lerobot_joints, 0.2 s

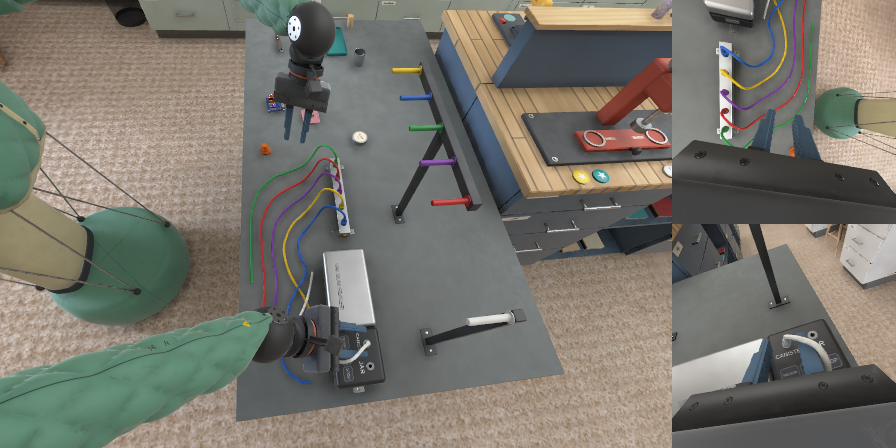R joints -43 132 5 102 13 -26 -53, 872 -599 99, 80 -17 -58, -20 -98 0, 35. L joints 93 16 -86 80 113 -83 140, 815 -149 218, -24 -33 -91, -95 26 16, 25. Torso joints 541. Camera 764 -639 742, 16 43 -89, 97 -21 8
{"right_j1.pos": -43.3, "right_j2.pos": 132.2, "right_j3.pos": 4.8, "right_j4.pos": 102.5, "right_j5.pos": 12.6, "right_j6.pos": -25.6, "right_j7.pos": -53.0, "right_grip.pos": 32, "left_j1.pos": 93.1, "left_j2.pos": 15.8, "left_j3.pos": -86.1, "left_j4.pos": 79.6, "left_j5.pos": 112.7, "left_j6.pos": -83.4, "left_j7.pos": 140.1, "left_grip.pos": 23, "t1.pos": 541.0}

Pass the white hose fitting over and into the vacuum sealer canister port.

{"right_j1.pos": -37.5, "right_j2.pos": 132.4, "right_j3.pos": 1.0, "right_j4.pos": 106.9, "right_j5.pos": 13.8, "right_j6.pos": -26.3, "right_j7.pos": -53.7, "right_grip.pos": 32, "left_j1.pos": 93.1, "left_j2.pos": 15.9, "left_j3.pos": -86.1, "left_j4.pos": 79.6, "left_j5.pos": 112.7, "left_j6.pos": -83.4, "left_j7.pos": 140.1, "left_grip.pos": 23, "t1.pos": 541.1}
